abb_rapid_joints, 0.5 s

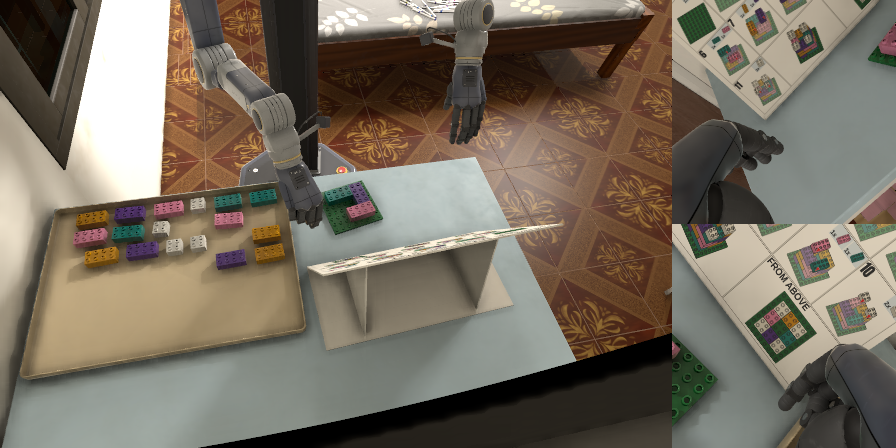R joints -22 30 -10 71 2 -64 0, 545 56 77, 2 -6 -100, 85 52 -1, 22, tips 15 21 124, 15 73 126, 7 44 74, -10 40 66, -21 39 59. L joints 106 101 -136 117 35 -11 51, 303 411 132, 0 0 -100, -100 0 0, 96, tips 15 12 123, 21 -106 124, 4 -106 125, -12 -107 122, -28 -104 102. Torso joints 610. Base. Camera 1063 81 836, -55 4 -84, 2 100 4
T_ROB_R: MoveAbsJ [-22.4,30.1,-10.0,71.1,1.8,-64.4,-0.2], vmax, fine, tool0;
T_ROB_R: g_MoveTo 22.2;
T_ROB_R: Set_thumb [14.9,21.0,124.3];
T_ROB_R: Set_index [14.6,72.7,125.8];
T_ROB_R: Set_middle [6.7,43.7,73.6];
T_ROB_R: Set_ring [-9.7,40.0,65.7];
T_ROB_R: Set_little [-21.5,39.3,59.1];
T_ROB_L: MoveAbsJ [106.3,101.1,-136.1,117.4,34.9,-10.7,51.3], vmax, fine, tool0;
T_ROB_L: g_MoveTo 96.0;
T_ROB_L: Set_thumb [15.0,12.2,123.0];
T_ROB_L: Set_index [21.1,-106.0,124.1];
T_ROB_L: Set_middle [3.8,-106.3,125.3];
T_ROB_L: Set_ring [-12.5,-106.9,121.5];
T_ROB_L: Set_little [-28.1,-104.4,102.2];
Set_torso [610.2];
Set_base [0.0,0.0,0.0];

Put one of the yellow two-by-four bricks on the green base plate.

T_ROB_R: MoveAbsJ [-20.5,34.5,-8.8,61.3,-14.5,-61.9,14.1], vmax, fine, tool0;
T_ROB_R: Set_thumb [14.4,21.0,124.2];
T_ROB_R: Set_index [14.6,72.4,125.8];
T_ROB_R: Set_middle [6.6,43.8,73.6];
T_ROB_R: Set_little [-21.3,39.3,58.8];
T_ROB_L: MoveAbsJ [106.3,101.2,-136.2,117.3,34.9,-10.6,51.3], vmax, fine, tool0;
T_ROB_L: Set_thumb [15.0,12.0,123.1];
T_ROB_L: Set_index [21.1,-105.7,124.2];
T_ROB_L: Set_middle [3.8,-106.2,125.4];
T_ROB_L: Set_ring [-12.6,-106.9,121.5];
